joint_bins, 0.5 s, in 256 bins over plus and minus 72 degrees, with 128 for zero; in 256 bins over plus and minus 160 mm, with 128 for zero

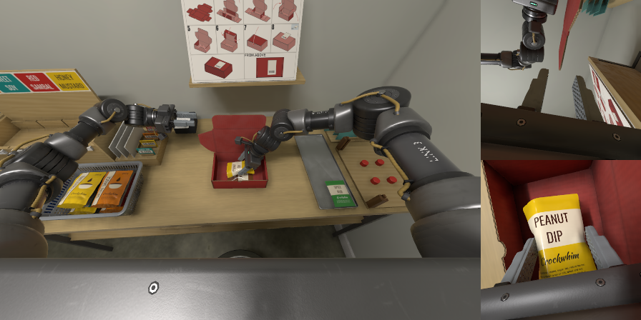R joints 85 15 -115 89 -36 1 -108, 531 -4 928, 4 47 -88, 100 2 6, 64. L joints 61 42 -59 70 -49 54 38, 610 183 1127, 1 -100 -7, 100 1 1, 34. Torso joints 846. Base. Head 0 54. Camera 124 0 1532, 59 0 -81, 0 -100 0

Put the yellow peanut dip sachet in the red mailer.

122 126 126 120 132 128 123 223 128 128 128 128 128 128 128 78 128 128 128 128 128 128
